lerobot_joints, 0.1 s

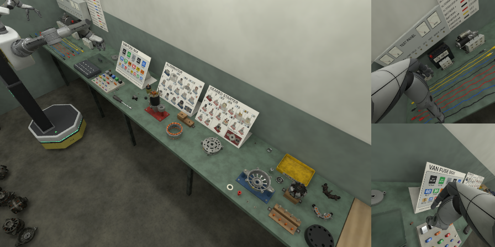R joints 114 89 -113 98 -104 71 -100, 604 -479 236, 0 0 -100, 67 -74 0, 11, tips 15 31 135, 17 70 135, 7 47 81, -11 43 71. L joints -10 85 43 138 87 -89 42, 432 455 306, 0 0 -100, -100 0 0, 104, tips 9 10 133, 25 -112 135, 6 -113 135, -11 -113 131. Torso joints 702. Base. Camera -227 -2225 1254, 50 43 -76, 66 -75 2
{"right_j1.pos": 113.5, "right_j2.pos": 89.4, "right_j3.pos": -113.3, "right_j4.pos": 98.3, "right_j5.pos": -104.4, "right_j6.pos": 71.3, "right_j7.pos": -99.8, "right_grip.pos": 11, "right_thumb_x.pos": 15.3, "right_thumb_y.pos": 30.9, "right_thumb_z.pos": 134.5, "right_index_x.pos": 16.5, "right_index_y.pos": 69.6, "right_index_z.pos": 135.5, "right_middle_x.pos": 6.7, "right_middle_y.pos": 47.1, "right_middle_z.pos": 80.5, "right_ring_x.pos": -10.6, "right_ring_y.pos": 43.3, "right_ring_z.pos": 71.2, "left_j1.pos": -9.5, "left_j2.pos": 85.3, "left_j3.pos": 43.3, "left_j4.pos": 137.8, "left_j5.pos": 86.8, "left_j6.pos": -89.0, "left_j7.pos": 42.4, "left_grip.pos": 100, "left_thumb_x.pos": 8.8, "left_thumb_y.pos": 9.9, "left_thumb_z.pos": 133.1, "left_index_x.pos": 24.9, "left_index_y.pos": -112.5, "left_index_z.pos": 134.8, "left_middle_x.pos": 6.5, "left_middle_y.pos": -112.6, "left_middle_z.pos": 135.3, "left_ring_x.pos": -11.4, "left_ring_y.pos": -113.3, "left_ring_z.pos": 131.3, "t1.pos": 702.3, "forward.pos": 0.0, "left.pos": 0.0, "turn_left.pos": 0.0}

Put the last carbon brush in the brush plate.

{"right_j1.pos": 111.9, "right_j2.pos": 90.0, "right_j3.pos": -113.4, "right_j4.pos": 98.8, "right_j5.pos": -105.3, "right_j6.pos": 69.6, "right_j7.pos": -97.1, "right_grip.pos": 11, "right_thumb_x.pos": 15.1, "right_thumb_y.pos": 30.7, "right_thumb_z.pos": 134.5, "right_index_x.pos": 15.8, "right_index_y.pos": 70.4, "right_index_z.pos": 135.5, "right_middle_x.pos": 6.5, "right_middle_y.pos": 46.8, "right_middle_z.pos": 79.9, "right_ring_x.pos": -10.6, "right_ring_y.pos": 43.3, "right_ring_z.pos": 70.7, "left_j1.pos": -9.5, "left_j2.pos": 85.5, "left_j3.pos": 43.3, "left_j4.pos": 137.8, "left_j5.pos": 86.8, "left_j6.pos": -88.9, "left_j7.pos": 42.5, "left_grip.pos": 100, "left_thumb_x.pos": 8.8, "left_thumb_y.pos": 9.9, "left_thumb_z.pos": 133.1, "left_index_x.pos": 24.9, "left_index_y.pos": -112.5, "left_index_z.pos": 134.8, "left_middle_x.pos": 6.5, "left_middle_y.pos": -112.5, "left_middle_z.pos": 135.3, "left_ring_x.pos": -11.4, "left_ring_y.pos": -113.3, "left_ring_z.pos": 131.3, "t1.pos": 702.2, "forward.pos": 0.0, "left.pos": 0.0, "turn_left.pos": 0.0}
